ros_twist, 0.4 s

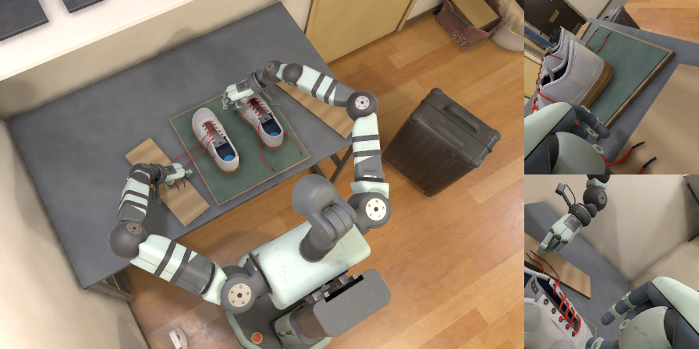R 602 -71 938, 4 30 -95, 27 91 30, 9, tips 13 24 105, 13 54 105, 5 37 62, -8 34 56. L 503 190 808, 0 1 -100, -4 100 1, 31, tips 14 -8 105, 13 -67 92, 6 -37 62, -8 -34 55. Base. Camera -30 280 2260, 27 -23 -94, -51 -86 6

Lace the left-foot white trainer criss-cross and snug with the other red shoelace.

right_twist: {linear: {x: 0.000, y: 0.000, z: 0.000}, angular: {x: 0.00, y: 0.00, z: 0.00}}
right_gripper: {position: 0.009}
right_thumb: {thumb_x: 0.000, thumb_y: 0.000, thumb_z: 0.000}
right_index: {index_x: 0.000, index_y: 0.000, index_z: 0.000}
right_middle: {middle_x: 0.000, middle_y: 0.000, middle_z: 0.000}
right_ring: {ring_x: 0.000, ring_y: 0.000, ring_z: 0.000}
left_twist: {linear: {x: 0.002, y: 0.009, z: -0.003}, angular: {x: 0.00, y: 0.01, z: -0.11}}
left_gripper: {position: 0.036}
left_thumb: {thumb_x: 0.002, thumb_y: -0.003, thumb_z: 0.012}
left_index: {index_x: 0.001, index_y: 0.006, index_z: -0.003}
left_middle: {middle_x: 0.000, middle_y: 0.000, middle_z: 0.000}
left_ring: {ring_x: 0.000, ring_y: 0.000, ring_z: -0.003}
cmd_vel: {linear: {x: 0.000, y: 0.000}, angular: {z: 0.000}}
